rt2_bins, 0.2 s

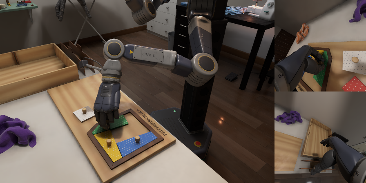R 582 62 289, 0 0 -100, 100 0 0, 96, tips 15 -12 123, 21 106 124, 4 106 125, -13 107 122, -28 104 102. L 537 465 38, -5 0 -100, -48 -88 2, 8, tips 15 -33 124, 24 -54 126, 6 -58 125, -9 -41 63, -21 -40 56. Camera 579 989 506, -23 -80 -56, -96 28 -1

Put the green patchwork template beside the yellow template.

0 128 128 128 128 128 128 0 128 128 128 128 128 128 128 128 128 128 128 128 128 128 128 128 128 128 128 128 128 224 127 133 129 129 124 128 128 125 128 128 128 128 128 128 128
